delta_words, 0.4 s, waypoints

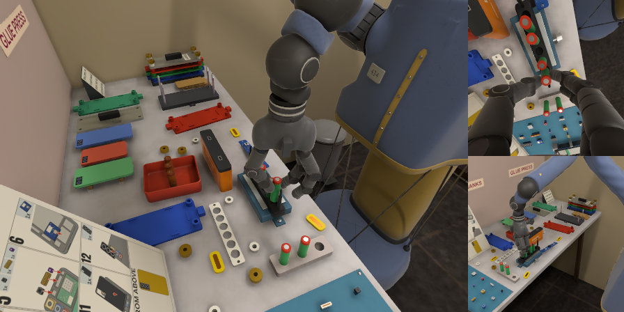R 82 422 386, 0 100 0, 100 0 -3, 22, tips 0 -17 176, 15 15 179, -15 39 178. Camera 530, -2 66 75, 100 2 0

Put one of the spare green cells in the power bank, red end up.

R down 3 tipaway 0 close 15t500508497i500487495m500500500
